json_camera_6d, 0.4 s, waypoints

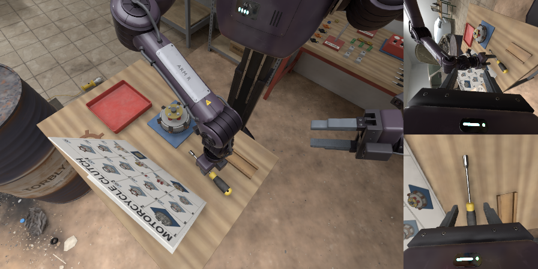R 34 113 652, -4 47 88, 74 -58 34, 60. L 256 0 404, -85 -4 53, 42 56 72, 60. Base. Camera 1539, 4 -47 -88
{"right": {"position": [0.034, 0.113, 0.652], "rotation": [-0.668, -0.669, 0.327, 0.743, -0.576, 0.341], "gripper": 0.060}, "left": {"position": [0.256, 0.000, 0.404], "rotation": [0.321, -0.828, 0.459, 0.418, 0.559, 0.716], "gripper": 0.060}, "base": [0.000, 0.000, 0.000]}

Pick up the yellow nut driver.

{"right": {"position": [0.039, 0.154, 0.694], "rotation": [-0.676, -0.662, 0.324, 0.735, -0.579, 0.352], "gripper": 0.060}, "left": {"position": [0.256, 0.001, 0.404], "rotation": [0.323, -0.830, 0.454, 0.424, 0.556, 0.715], "gripper": 0.060}, "base": [0.000, 0.000, 0.000]}
